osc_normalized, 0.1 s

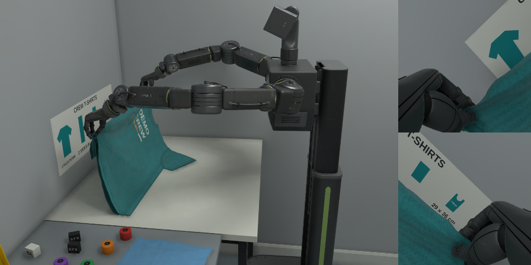R 718 -332 311, 26 -1 -96, 96 -4 26, 1, tips 14 31 104, 18 44 106, 7 45 106, -11 39 102, -23 40 91. L 745 272 310, 26 -1 -97, -96 4 -26, 0, tips 14 -34 103, 19 -46 107, 5 -44 106, -11 -39 102, -24 -40 92. Base. Camera 200 1500 775, 13 -93 -34, -99 -13 -3

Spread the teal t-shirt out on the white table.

[0.019, 0.008, 0.079, -0.003, -0.035, 0.000, 1.00, 0.000, 0.000, 0.000, 0.000, 0.000, 0.000, 0.000, 0.000, 0.000, 0.000, 0.000, 0.000, 0.000, 0.000, 0.000, 0.021, 0.007, 0.078, -0.003, -0.040, 0.000, 0.99, 0.000, 0.000, 0.000, 0.000, 0.000, 0.000, 0.000, 0.000, 0.000, 0.000, 0.000, 0.000, 0.000, 0.000, 0.000, 0.000, 0.000, 0.000]
